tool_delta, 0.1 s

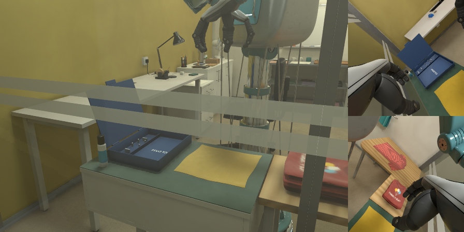R 216 52 984, -2 100 -2, 86 0 -50, 52, tips 15 13 124, 21 80 125, 4 81 125. L 115 51 803, 0 100 0, 88 0 -47, 52, tips 15 -14 124, 21 -80 125, 4 -81 125. Base. Camera 471, -1 30 95, 100 2 0

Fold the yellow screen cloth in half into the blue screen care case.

R500500507500500500501t500500500i500500500 L500500508500500500499t500500500i500500500m500500500 B500500500
